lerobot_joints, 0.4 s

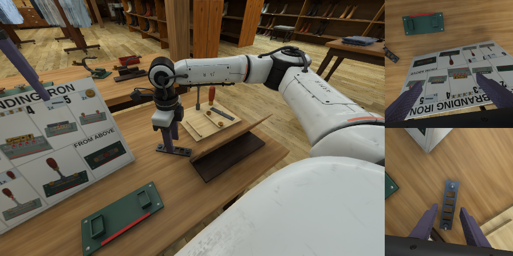R joints 95 43 -93 103 -86 90 18, 455 -186 46, 0 0 -100, 68 -74 0, 52. L joints 120 11 -99 45 113 -108 35, 560 130 280, 0 0 -100, 0 100 0, 128. Torso joints 242. Base. Head -36 43. Camera 138 -48 437, 60 -43 -68, -58 -81 0
{"right_j1.pos": 94.8, "right_j2.pos": 42.8, "right_j3.pos": -93.0, "right_j4.pos": 103.3, "right_j5.pos": -86.3, "right_j6.pos": 89.5, "right_j7.pos": 17.7, "right_grip.pos": 41, "left_j1.pos": 119.8, "left_j2.pos": 10.6, "left_j3.pos": -99.2, "left_j4.pos": 44.6, "left_j5.pos": 113.4, "left_j6.pos": -108.2, "left_j7.pos": 35.5, "left_grip.pos": 100, "t1.pos": 242.1, "forward.pos": 0.0, "left.pos": 0.0, "turn_left.pos": 0.0, "pan.pos": -35.6, "tilt.pos": 42.9}

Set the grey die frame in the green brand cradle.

{"right_j1.pos": 91.7, "right_j2.pos": 42.8, "right_j3.pos": -94.4, "right_j4.pos": 103.4, "right_j5.pos": -89.4, "right_j6.pos": 86.6, "right_j7.pos": 18.4, "right_grip.pos": 21, "left_j1.pos": 119.8, "left_j2.pos": 10.6, "left_j3.pos": -99.2, "left_j4.pos": 44.6, "left_j5.pos": 113.4, "left_j6.pos": -108.2, "left_j7.pos": 35.5, "left_grip.pos": 100, "t1.pos": 242.2, "forward.pos": 0.0, "left.pos": 0.0, "turn_left.pos": 0.0, "pan.pos": -35.6, "tilt.pos": 42.9}
